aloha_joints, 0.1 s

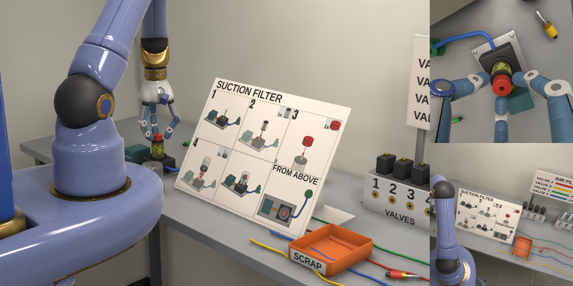R joints -16 38 27 102 -23 46 -72, 436 278 930, -1 -1 -100, -59 81 0, 34, tips 0 -25 146, 21 13 147, -22 12 147. Torso joints 576. Base. Camera -554 -1049 1448, 64 71 -31, 74 -67 -1
[-0.277, 0.657, 0.475, 1.782, -0.394, 0.810, -1.251, 0.24, 0.000, -0.025, 0.146, 0.021, 0.013, 0.147, -0.022, 0.012, 0.147, 0.576, 0.000, 0.000, 0.000]

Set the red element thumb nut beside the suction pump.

[-0.362, 0.635, 0.360, 1.781, -0.297, 0.789, -0.847, 0.24, 0.000, -0.026, 0.147, 0.021, 0.013, 0.147, -0.022, 0.013, 0.147, 0.576, 0.000, 0.000, 0.000]
